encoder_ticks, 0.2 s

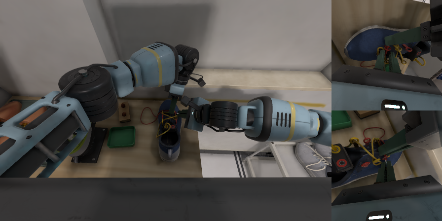R joints 87 43 -88 122 -145 54 8, 480 -63 890, 51 47 -72, 86 -25 45, 3. L joints 103 -11 -92 42 -84 105 -48, 496 -27 902, -38 19 -91, -90 17 41, 14. Torso joints 447. Base. Head 0 54. Camera 164 0 1351, 59 0 -81, 0 -100 0
3033,2534,1042,3433,393,2659,2145,3,3218,1926,996,2526,1094,3243,1502,14,447,0,0,2048,2047,2662

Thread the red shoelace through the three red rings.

3030,2559,1044,3447,397,2648,2136,0,3235,1937,1004,2543,1102,3258,1508,14,447,0,0,2048,2047,2662
